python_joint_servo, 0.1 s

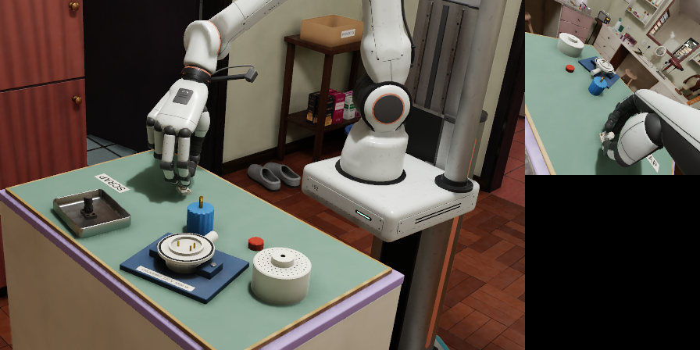R joints 33 4 126 37 52 -113, 503 -132 55, 0 0 -100, 85 52 0, 24, tips 21 45 176, 34 90 178, 9 91 178, -14 57 93, -30 55 84. Torso joints 460. Base. Camera 1233 981 671, -59 -69 -42, -78 62 8
arm.servo_j([0.575, 0.078, 2.192, 0.644, 0.908, -1.981])
arm.gripper.move(0.024)
arm.move_thumb(0.021, 0.045, 0.176)
arm.move_index(0.034, 0.090, 0.178)
arm.move_middle(0.009, 0.091, 0.178)
arm.move_ring(-0.014, 0.057, 0.093)
arm.move_little(-0.030, 0.055, 0.084)
torso.move(0.460)
base.move(0.000, 0.000, 0.000)

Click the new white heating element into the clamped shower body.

arm.servo_j([0.574, 0.087, 2.195, 0.657, 0.898, -1.992])
arm.gripper.move(0.023)
arm.move_thumb(0.022, 0.045, 0.177)
arm.move_index(0.034, 0.088, 0.177)
arm.move_middle(0.009, 0.089, 0.177)
arm.move_ring(-0.014, 0.057, 0.094)
arm.move_little(-0.030, 0.056, 0.085)
